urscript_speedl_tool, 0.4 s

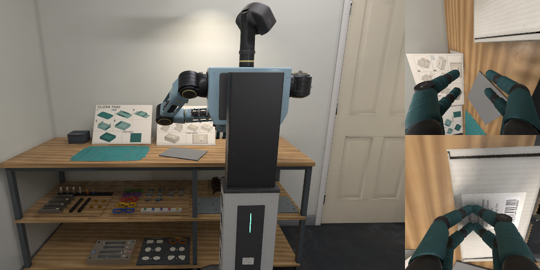R 308 419 1523, 0 100 -1, 6 -1 -100, 0, tips 19 -5 130, 19 6 131, -19 6 131, -19 -5 130. L 104 350 1445, -5 64 76, 4 77 -64, 44, tips 19 30 131, 19 -30 131, -19 -30 131, -19 31 131. Base. Camera 514, 0 25 97, 100 -1 0

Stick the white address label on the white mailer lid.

speedl(in_tool([0.000, -0.002, -0.013, 0.00, 0.00, 0.00]), a=5) # right
rq_move(255) # right
set_thumb([0.000, -0.015, 0.006]) # right
set_index([0.000, 0.019, 0.007]) # right
set_middle([0.000, 0.015, 0.006]) # right
set_ring([0.000, -0.018, 0.007]) # right
speedl(in_tool([0.001, 0.000, 0.000, 0.00, 0.00, 0.00]), a=5) # left
rq_move(121) # left
set_thumb([0.000, 0.030, 0.000]) # left
set_index([0.000, -0.030, 0.000]) # left
set_middle([0.000, -0.029, 0.000]) # left
set_ring([0.000, 0.029, 0.000]) # left
set_base([0.000, 0.000, 0.000])
